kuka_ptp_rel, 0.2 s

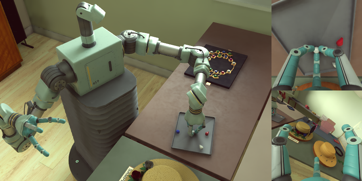R joints -6 38 75 143 -105 95 -127, 314 -385 293, 90 43 -7, 43 -90 5, 142, tips 0 -82 147, 71 41 147, -71 41 147. L joints 80 41 -84 96 -133 109 70, 521 223 19, 0 0 -100, 63 77 0, 13, tips 0 14 147, 13 -8 146, -13 -8 147. Torso joints 247. Base. Camera 1154 -557 1222, -60 43 -68, 62 78 -6

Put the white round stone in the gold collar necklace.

R: PTP_REL {A1 -0.02, A2 -0.02, A3 0.07, A4 0.00, A5 0.04, A6 0.02, A7 -0.03}
L: PTP_REL {A1 0.82, A2 0.10, A3 0.03, A4 0.46, A5 0.28, A6 0.77, A7 -0.03}
L: GRIP(0.2)
